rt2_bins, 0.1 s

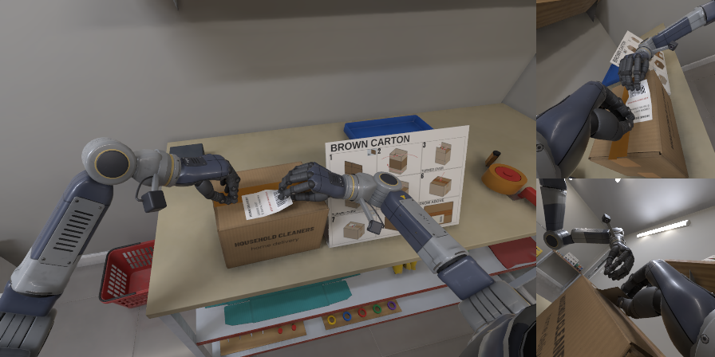R 495 -114 203, 21 86 -47, -7 49 87, 0, tips 16 42 124, 21 53 125, 4 54 125, -12 49 121, -28 52 109. L 479 11 236, 3 -32 -95, -38 87 -31, 0, tips 14 -41 124, 21 -51 126, 4 -50 125, -13 -51 121, -28 -53 109. Base. Head -9 44. Camera 115 -14 646, 70 -11 -70, -16 -99 0

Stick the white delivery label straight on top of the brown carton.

0 128 128 128 128 128 128 254 128 128 128 128 128 128 128 128 128 128 128 128 128 128 128 128 128 128 128 128 128 255 128 128 128 128 128 128 128 128 128 128 128 128 128 128 128 128 128 128 128 128
